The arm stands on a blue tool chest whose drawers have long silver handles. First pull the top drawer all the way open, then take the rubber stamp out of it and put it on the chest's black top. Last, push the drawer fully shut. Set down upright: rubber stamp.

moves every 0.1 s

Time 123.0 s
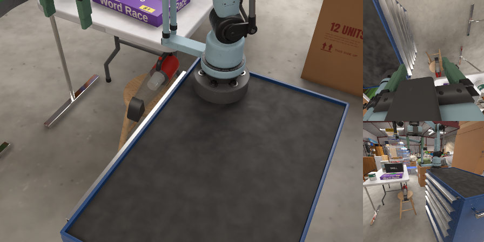C546 R440627455500600500411500546094

R500500500500500500460
R502506496498501498460
R504514490495502495460
R506524483492504491500
R508531477489506488460
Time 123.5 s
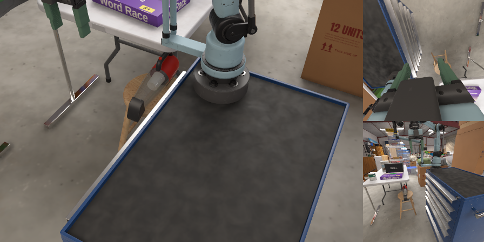C546 R441633451508599493413510549066

R510535474487506487471
R510537472486507487500
R510536472486507487500
R509536472487506486500
R509535473487506486500
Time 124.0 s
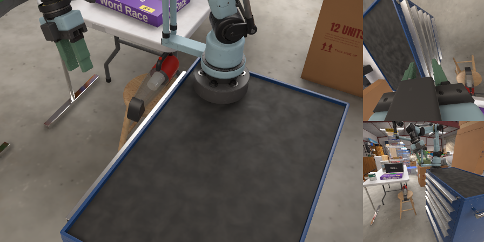C546 R446651437527591469425540552044

R509535473487506486500
R509535474487507487500
R508536474487506487500
R506535475487506487500
R505535475486506486500
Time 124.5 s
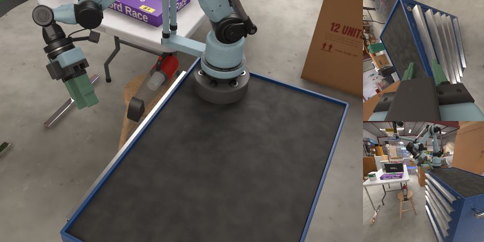C546 R450668424542574447442567547044

R504536475486507486500
R503536476487507487500
R501537477487507487500
R499538478487506487500
R497539479487506487500
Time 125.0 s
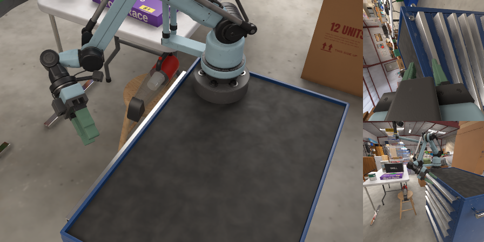C546 R451685414548552429462585536044

R495539481487506487500
R495534484489506488500
R496527488492504491500
R498517492495503495500
hold
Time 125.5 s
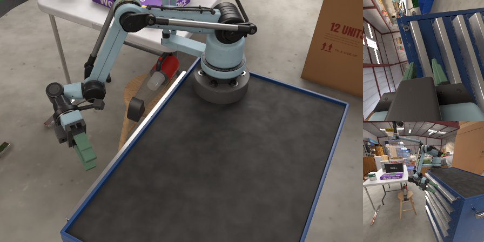C546 R449700406549530418481595523044

hold
R500500500500500500500
hold
R502501499
R511505494
R521509489
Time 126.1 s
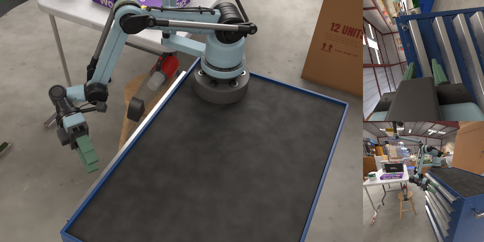C546 R452701405549530418481595523044

R526510487
R523509488
R514506493
R506502497
hold
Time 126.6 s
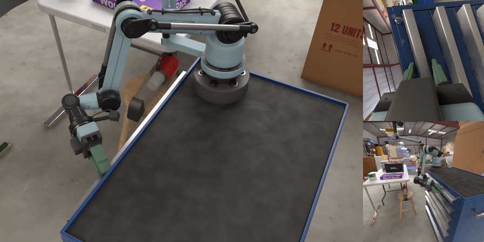C546 R459704401549530418481595523044

R500500500500500500460
R500500500500500500460
R500500500500500500460
hold
hold
R500500501500500500469
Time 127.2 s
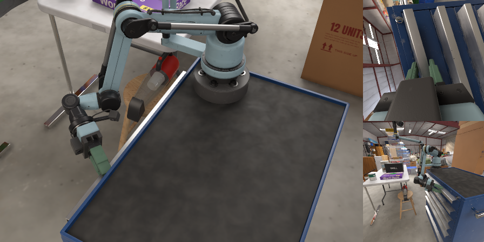C546 R459704401549529418481596523031

hold
hold
hold
hold
R492501504
R484501509
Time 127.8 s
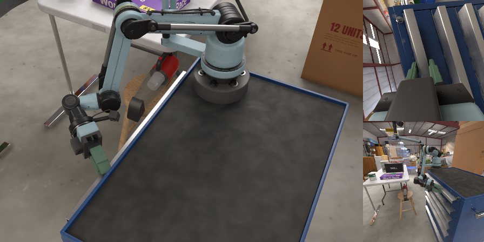C546 R459704401549528418482596521030

R475501513
R471501515
R477501512
R487501507503500502515
hold
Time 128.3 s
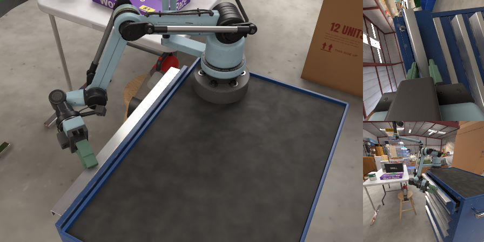C546 R449704406550527418482596521030

hold
hold
hold
hold
R500499502503499503521
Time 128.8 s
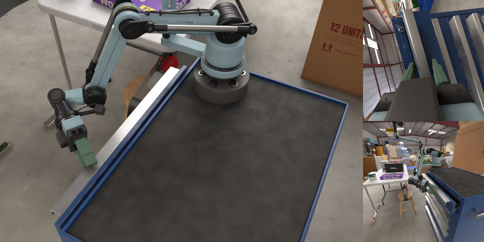C546 R449704406549530418481595523045

R500498505506497507500
R500497508510495510500
R501497510512494512500
R501496511513494513500
R502496511513494514500
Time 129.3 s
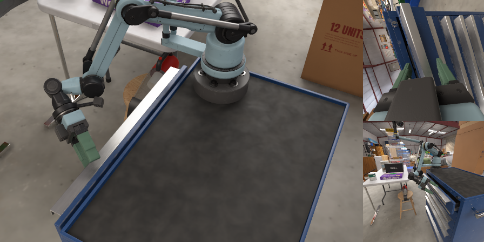C546 R449703410549550428464586535066

R503496511513494514500
R504497511514493514500
R506497511514493513500
R507497511513494513500
R509497511513494513500
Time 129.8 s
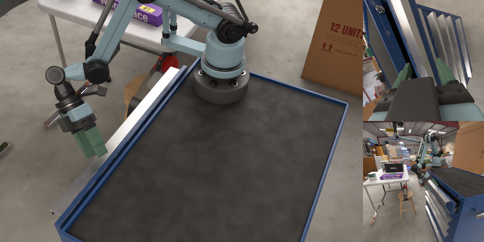C546 R451701415542572445444568547066

R510497511513493514500
R511498511513493514500
R511498511513494514500
R511497511513494513500
R511497511513494513500
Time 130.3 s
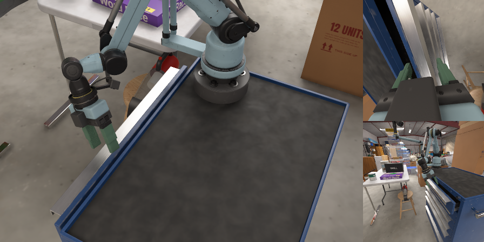C546 R457700421526592470424539552066

R510497511513494513500
R511496511514493514500
R510496510513493513500
R510496509512494512500
R508497508510496510500
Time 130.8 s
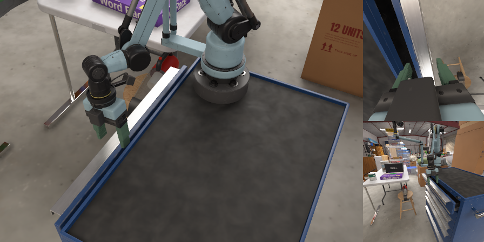C546 R462698426507599492413510548066

R506497507508497508500
hold
R501499501502499502500
hold
hold
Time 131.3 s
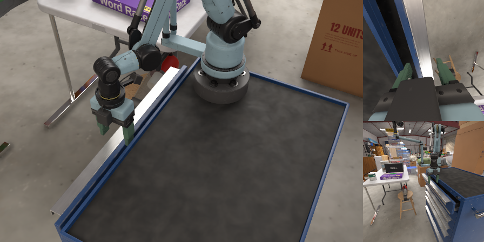C546 R463697428499600500411499546066

hold
R500512500
R498522501
R492521504
R485512508
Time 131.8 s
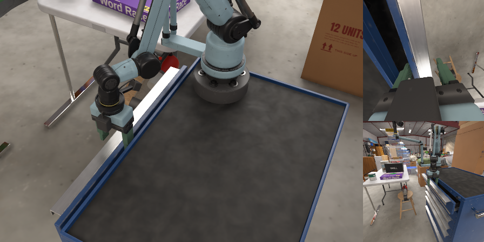C546 R462704428500600500411500546067

R474504514
R462502520501500501500
R454500524
R450500526501500502500
R449500527
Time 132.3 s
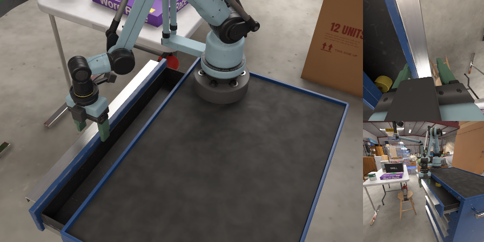C546 R443704438500600500411499546067

R449500527501500503500
R449500526
R449499526502500503500
R448499527
R449499526
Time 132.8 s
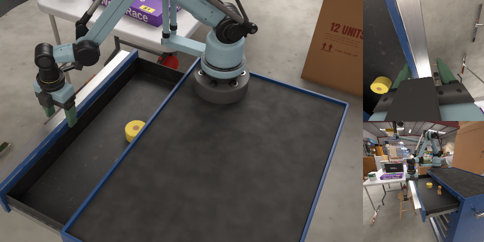C546 R421704450497600502411497546067

R450500526501500502500
R450500526501500503500
R451500525
R454500524
R463500519501500502500
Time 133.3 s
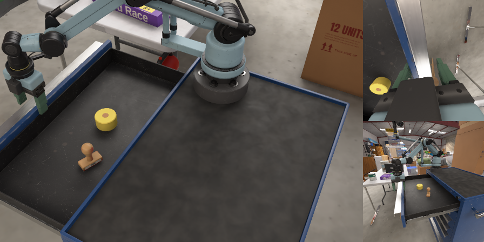C546 R396704463495600502411495546067

R471500515
R479500510
R484500508
R491500504
R495500502
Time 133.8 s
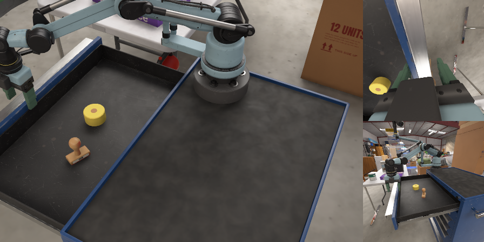C546 R388704467495600503411495546069

hold
hold
R501489499
R507478495501500502487
R516467489500500501500
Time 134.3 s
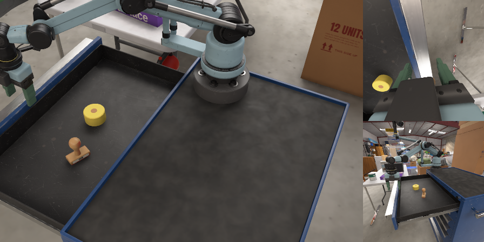C546 R390699466494600503411494546066

R525468481
R535481473499500499500
R541494467499499498500
R545502464
R545503463499499498500
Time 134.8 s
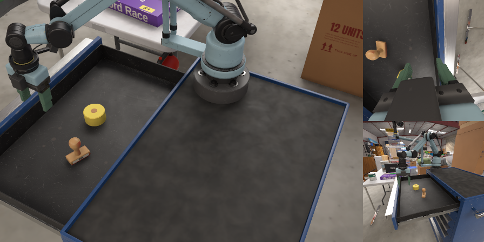C546 R405692453495600502411495545065

R545503463499499497500
R545503463499499497500
R544504465499499497500
R542504466
R535503472499499498500
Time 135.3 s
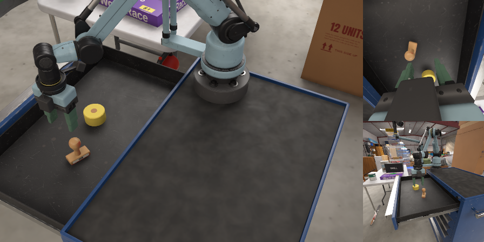C546 R429694434498600501410498544056

R525501480
R514501489
R506500495
R501500499
hold
hold
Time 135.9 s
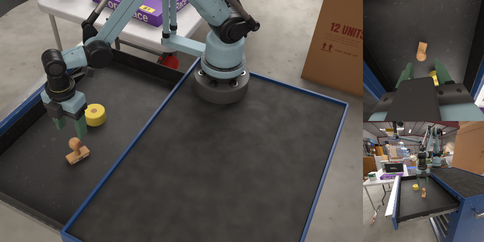C546 R434694430499600500410499543056

hold
R500508496
R501517492
R501525492
R501527496
R500525499
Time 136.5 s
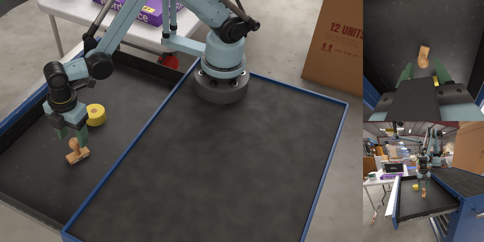C546 R434701428499600500410500543056

R500520500
R500513500
hold
hold
R500499500500500499460
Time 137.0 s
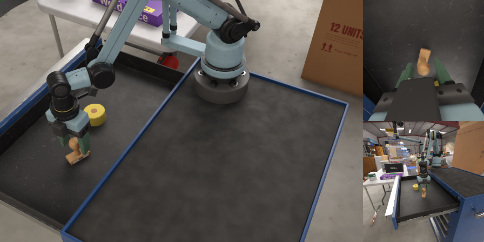C546 R434708428499600500410500543056

R500499500500500499460
R500500500500500500460
hold
R500500500500500500460
hold
